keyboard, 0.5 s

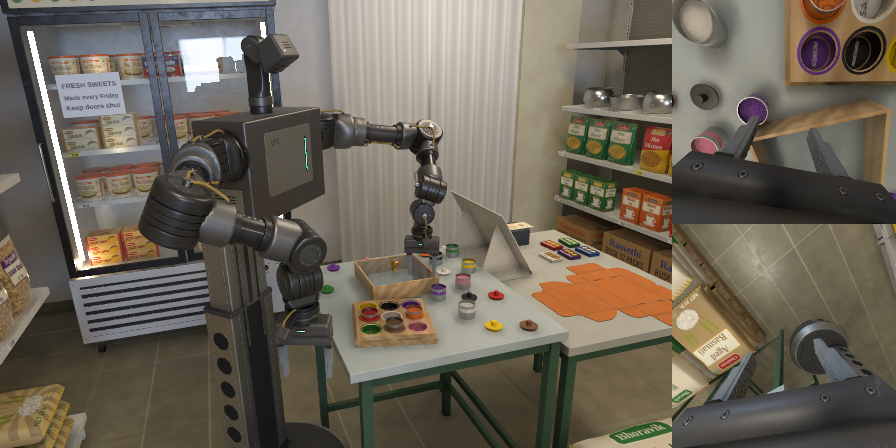R -92 609 883, 0 100 0, -99 0 13, 80. L 251 687 1522, 0 100 0, -97 0 23, 67. Camera 786, -2 31 95, 100 5 0

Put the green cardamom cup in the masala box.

L> d52 r2 w104 q14
